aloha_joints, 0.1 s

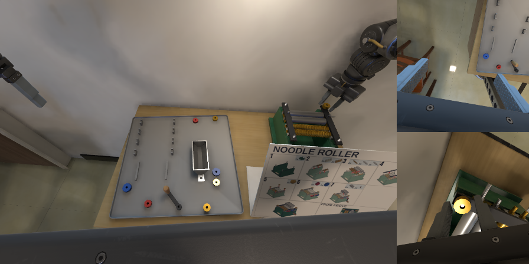R joints 92 47 -110 47 -78 13 152, 579 -571 149, 0 0 -100, -88 -48 0, 37. L joints 151 50 -135 118 -80 33 136, 420 400 396, 0 0 -100, -17 -98 0, 110. Torso joints 806. Base. Head -3 56. Camera 121 -4 670, 56 -3 -83, -5 -100 0
[2.630, 0.879, -2.360, 2.056, -1.390, 0.584, 2.368, 1.00, 1.614, 0.820, -1.913, 0.822, -1.357, 0.231, 2.660, 0.34, 0.806, 0.000, 0.000, 0.000, -0.055, 0.977]

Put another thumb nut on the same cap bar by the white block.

[2.630, 0.880, -2.360, 2.057, -1.390, 0.584, 2.368, 1.00, 1.623, 0.821, -1.913, 0.825, -1.366, 0.230, 2.658, 0.34, 0.807, 0.000, 0.000, 0.000, -0.055, 0.977]
